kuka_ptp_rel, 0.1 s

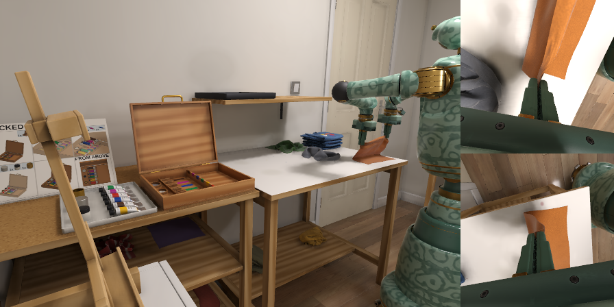R joints 101 35 -110 114 108 -85 14, 426 -132 124, 5 1 -100, -100 -2 -5, 2. L joints 91 25 -102 106 106 -94 23, 430 77 104, 4 1 -100, -100 -2 -4, 3. Torso joints 333. Base. Camera -529 1419 397, 85 -47 -23, -49 -87 0

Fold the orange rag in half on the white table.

R: PTP_REL {A1 -0.22, A2 -0.09, A3 0.30, A4 -1.16, A5 -0.42, A6 0.15, A7 -0.99}
R: GRIP(0.0)
L: PTP_REL {A1 -0.06, A2 -0.20, A3 0.19, A4 -1.10, A5 -0.54, A6 0.10, A7 -0.72}
L: GRIP(0.0)
